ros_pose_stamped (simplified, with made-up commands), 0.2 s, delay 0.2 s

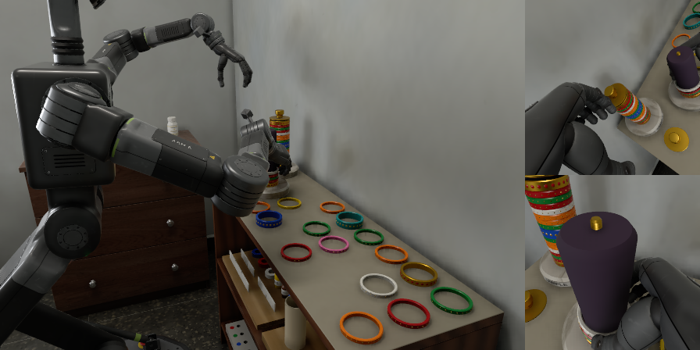R 529 107 86, -8 58 -81, 99 14 0, 63, tips 14 8 125, 22 86 126, 4 86 125, -13 81 122, -28 82 109. L 485 332 332, 0 0 -100, -86 51 0, 67, tips 15 -6 124, 21 -88 125, 4 -88 125, -13 -88 121, -27 -90 108. Base. Camera 119 -982 475, 32 89 -34, 94 -34 -1
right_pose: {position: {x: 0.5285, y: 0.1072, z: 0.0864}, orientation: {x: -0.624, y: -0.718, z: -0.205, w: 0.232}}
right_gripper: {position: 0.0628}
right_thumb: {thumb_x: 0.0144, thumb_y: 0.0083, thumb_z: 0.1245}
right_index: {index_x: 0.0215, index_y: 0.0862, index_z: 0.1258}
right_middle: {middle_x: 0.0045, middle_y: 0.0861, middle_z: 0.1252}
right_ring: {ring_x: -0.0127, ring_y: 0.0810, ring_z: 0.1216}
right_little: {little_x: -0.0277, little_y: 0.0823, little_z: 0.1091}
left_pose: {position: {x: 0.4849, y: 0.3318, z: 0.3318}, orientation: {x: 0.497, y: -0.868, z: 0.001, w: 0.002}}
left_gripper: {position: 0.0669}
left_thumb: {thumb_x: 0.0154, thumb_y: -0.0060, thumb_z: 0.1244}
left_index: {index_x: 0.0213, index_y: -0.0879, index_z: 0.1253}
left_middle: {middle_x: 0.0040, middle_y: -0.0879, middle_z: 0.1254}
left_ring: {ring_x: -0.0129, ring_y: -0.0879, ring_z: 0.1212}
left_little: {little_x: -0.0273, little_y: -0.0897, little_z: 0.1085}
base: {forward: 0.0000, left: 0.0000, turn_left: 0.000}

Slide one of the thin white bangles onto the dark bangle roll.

right_pose: {position: {x: 0.5285, y: 0.1077, z: 0.0857}, orientation: {x: -0.624, y: -0.718, z: -0.205, w: 0.232}}
right_gripper: {position: 0.0639}
right_thumb: {thumb_x: 0.0145, thumb_y: 0.0067, thumb_z: 0.1244}
right_index: {index_x: 0.0212, index_y: 0.0882, index_z: 0.1258}
right_middle: {middle_x: 0.0043, middle_y: 0.0864, middle_z: 0.1245}
right_ring: {ring_x: -0.0127, ring_y: 0.0809, ring_z: 0.1216}
left_pose: {position: {x: 0.4850, y: 0.3315, z: 0.3319}, orientation: {x: 0.497, y: -0.868, z: 0.001, w: 0.001}}
left_gripper: {position: 0.0672}
left_thumb: {thumb_x: 0.0154, thumb_y: -0.0062, thumb_z: 0.1244}
left_index: {index_x: 0.0216, index_y: -0.0879, index_z: 0.1253}
left_middle: {middle_x: 0.0040, middle_y: -0.0880, middle_z: 0.1254}
left_ring: {ring_x: -0.0129, ring_y: -0.0881, ring_z: 0.1212}
left_little: {little_x: -0.0272, little_y: -0.0897, little_z: 0.1085}
base: {forward: 0.0000, left: -0.0001, turn_left: 0.000}
